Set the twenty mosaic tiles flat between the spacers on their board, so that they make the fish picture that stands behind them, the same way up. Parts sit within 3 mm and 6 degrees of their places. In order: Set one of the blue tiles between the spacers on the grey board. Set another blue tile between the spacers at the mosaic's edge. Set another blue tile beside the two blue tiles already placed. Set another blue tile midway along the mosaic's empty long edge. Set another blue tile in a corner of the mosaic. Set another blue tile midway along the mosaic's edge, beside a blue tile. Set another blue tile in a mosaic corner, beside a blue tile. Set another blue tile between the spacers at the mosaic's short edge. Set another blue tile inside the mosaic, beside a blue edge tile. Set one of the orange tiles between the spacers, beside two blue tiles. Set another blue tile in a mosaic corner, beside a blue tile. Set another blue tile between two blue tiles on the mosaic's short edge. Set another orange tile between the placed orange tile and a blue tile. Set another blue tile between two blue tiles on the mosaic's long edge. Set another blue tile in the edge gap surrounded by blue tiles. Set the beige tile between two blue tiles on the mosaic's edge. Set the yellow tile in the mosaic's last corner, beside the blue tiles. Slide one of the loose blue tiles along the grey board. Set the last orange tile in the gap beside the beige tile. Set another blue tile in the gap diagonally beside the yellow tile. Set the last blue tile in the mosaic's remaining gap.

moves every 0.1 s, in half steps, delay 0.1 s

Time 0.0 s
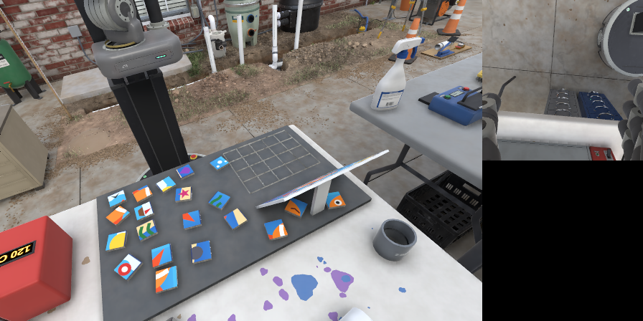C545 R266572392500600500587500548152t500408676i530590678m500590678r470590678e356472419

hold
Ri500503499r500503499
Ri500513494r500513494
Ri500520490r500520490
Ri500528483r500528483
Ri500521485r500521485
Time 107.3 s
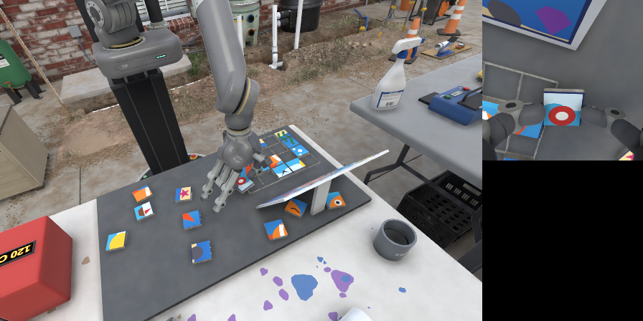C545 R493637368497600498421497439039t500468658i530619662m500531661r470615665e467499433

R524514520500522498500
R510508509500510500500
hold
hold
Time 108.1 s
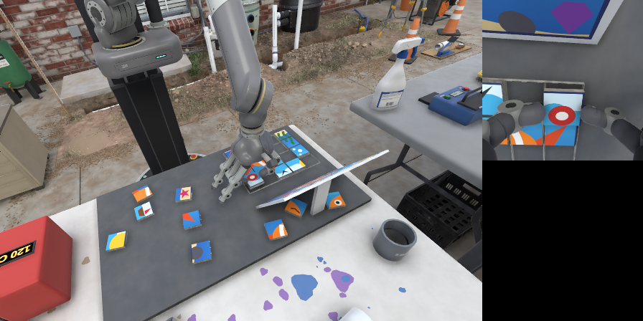C545 R499641373497600500411497455039t500468658i530619662m500531661r470615665e471503437

R500512500
hold
hold
hold
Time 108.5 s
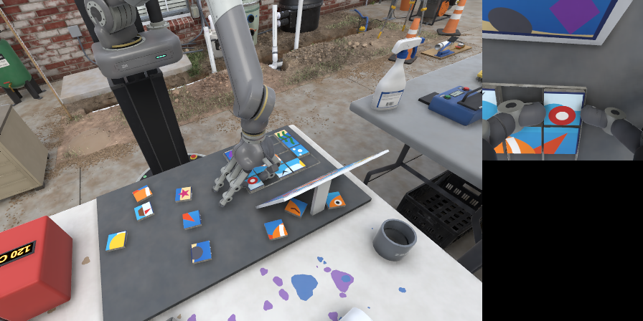C545 R499644372496600500411496455039t500468658i530619662m500531661r470615665e472506436

Rt500501500m500498500
Rt500499500m500499500
Rt500498500m500502500
hold
Rt500498500i500501499r500501499
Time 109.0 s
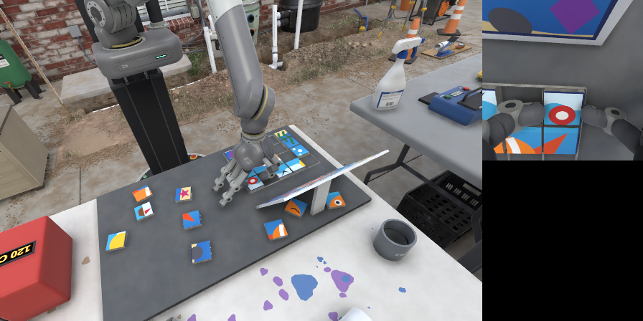C545 R499644372496600500411496455042t500467658i530619662m500532661r470615665e472506436

Ri500503497r500505496
Ri500505496m500500499r500508494
Ri500505496m500499499r500507494
Rr500505495
Ri500504496r500503497
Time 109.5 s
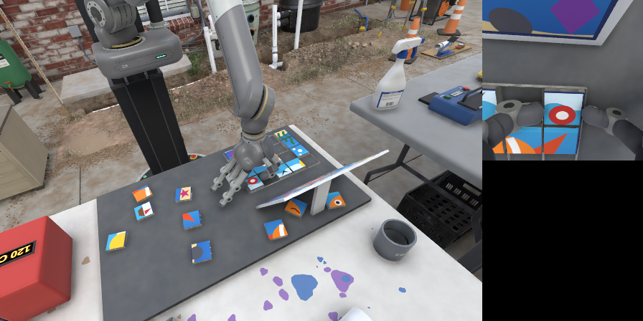C545 R499644372496600500411496455043t500466658i530620661m500532660r470621660e472506436

Ri500503497
R500492500t500496501m500503501
R500478500
R491470496500502500500r500501500
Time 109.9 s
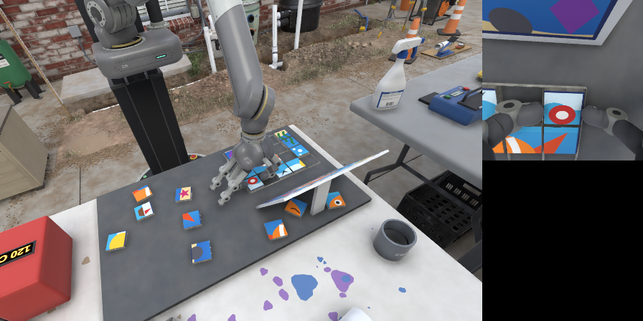C545 R499644372496600500411496455044t500466658i530624657m500533660r470624657e472506436

R479474487500504500500m500501501
R460482472500506500500m500501501
R439484456500508500500
R421484446500510500500
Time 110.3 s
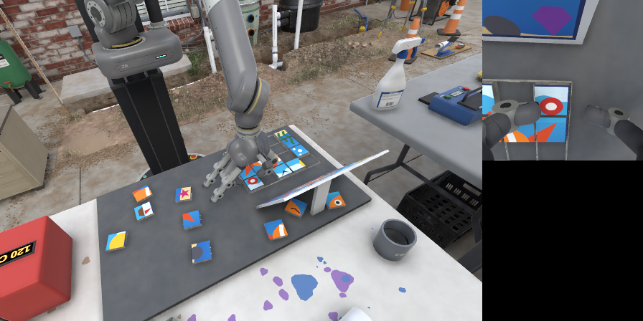C545 R495638369496600500410496457049t500463659i530625657m500535661r470625657e470501435

R407490440498512500500
R404494436498514500500
R401500433500514500500
R408506439500512500500
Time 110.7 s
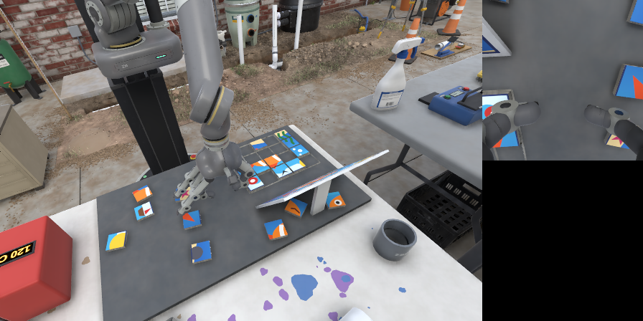C545 R475636356496600499406496466050t500462659i530625657m500536662r470625657e462498426

R422510448498510501500
R443510462498508501500
R465512475
R479510487500502500500
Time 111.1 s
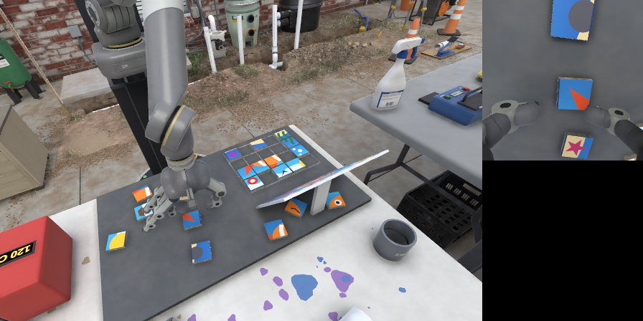C545 R458638344496600499404496474050t500462659i530625657m500536662r470625657e455500416

hold
R500500500
hold
hold
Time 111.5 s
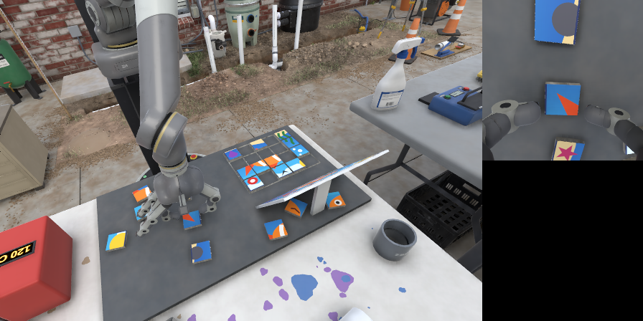C545 R455639342496600499403496474050t500462659i530625657m500536662r470625657e454502414

R498514500
R498526500
R500526500
R500518500
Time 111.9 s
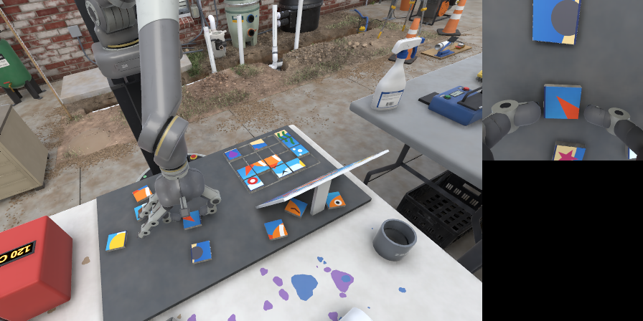C545 R455642342496600499403496474050t500462659i530625657m500536662r470625657e454504413

R500508500
R500502500
hold
hold
Rt500504499m500496499
